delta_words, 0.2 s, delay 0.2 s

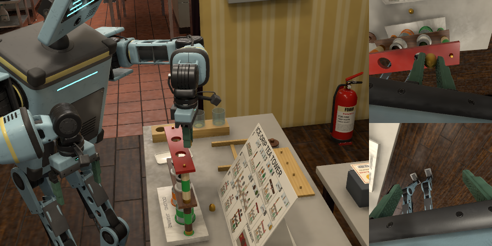R -322 739 1011, 0 100 0, -68 0 -73, 110. L -29 719 1197, -1 100 0, -21 0 -98, 21. Base. Camera 1055, -3 48 88, 100 6 0

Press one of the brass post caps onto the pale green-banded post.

R right 0 tipaway 0 L left 11 near 45 ccw 5 close 10 B500500500
